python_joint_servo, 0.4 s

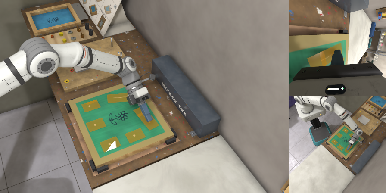R joints -34 72 57 124 -69 34, 729 245 47, 39 -67 -63, 32 -54 78, 0. Torso joints 534. Base. Camera 641 -498 990, 6 67 -74, 100 -6 3
arm.servo_j([-0.598, 1.262, 0.988, 2.161, -1.213, 0.593])
arm.gripper.move(0.000)
torso.move(0.534)
base.move(0.000, 0.000, 0.000)

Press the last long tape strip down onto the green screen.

arm.servo_j([-0.670, 1.279, 0.954, 2.220, -1.256, 0.600])
